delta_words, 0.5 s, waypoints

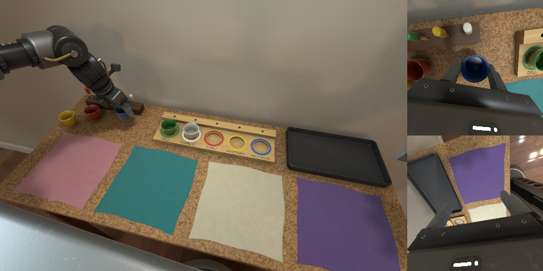R 413 353 171, 1 100 0, -26 0 -96, 110. L -302 518 546, 14 97 22, 84 0 -55, 57. Base. Head 16 51. Camera 1446, 0 78 63, 100 0 0

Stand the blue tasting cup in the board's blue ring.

R right 0 L right 64 up 34 near 16 cw 2 close 4 B500500500
